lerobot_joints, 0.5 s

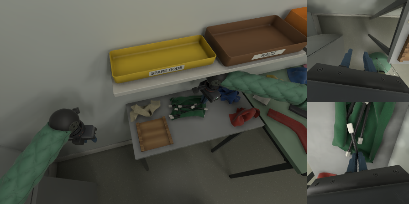R joints 89 41 -86 102 90 -92 -44, 785 -143 46, 0 1 -100, 96 27 0, 6. L joints 90 74 -82 112 93 -97 29, 676 470 103, 0 0 -100, -17 -99 0, 34. Torso joints 453. Base. Camera 417 211 748, 52 -9 -85, -21 -98 -3
{"right_j1.pos": 88.7, "right_j2.pos": 40.6, "right_j3.pos": -86.3, "right_j4.pos": 101.9, "right_j5.pos": 89.8, "right_j6.pos": -92.3, "right_j7.pos": -44.4, "right_grip.pos": 6, "left_j1.pos": 90.3, "left_j2.pos": 73.6, "left_j3.pos": -81.9, "left_j4.pos": 112.4, "left_j5.pos": 92.8, "left_j6.pos": -97.2, "left_j7.pos": 29.1, "left_grip.pos": 31, "t1.pos": 452.9, "forward.pos": 0.0, "left.pos": 0.0, "turn_left.pos": 0.0}

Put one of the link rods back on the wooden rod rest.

{"right_j1.pos": 89.1, "right_j2.pos": 40.5, "right_j3.pos": -86.2, "right_j4.pos": 102.1, "right_j5.pos": 89.7, "right_j6.pos": -92.9, "right_j7.pos": -43.5, "right_grip.pos": 4, "left_j1.pos": 90.3, "left_j2.pos": 73.6, "left_j3.pos": -81.9, "left_j4.pos": 112.4, "left_j5.pos": 92.8, "left_j6.pos": -97.2, "left_j7.pos": 29.1, "left_grip.pos": 31, "t1.pos": 452.9, "forward.pos": -0.1, "left.pos": 0.0, "turn_left.pos": 0.0}
